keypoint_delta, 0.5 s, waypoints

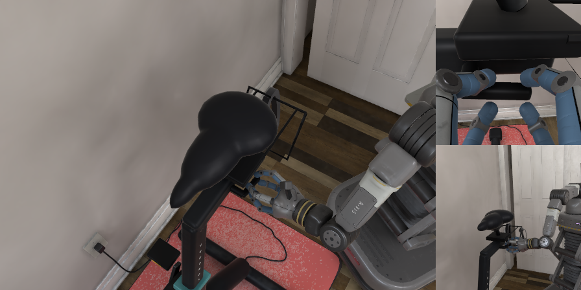R 0 901 436, -75 21 63, 58 67 46, 36, tips 0 -24 123, 24 0 123, 0 25 123, -24 0 123. Camera 1750, -9 85 52, 99 10 0

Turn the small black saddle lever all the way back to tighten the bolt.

R499500502507508505492493492t500504500i495500500m500492500r509500500
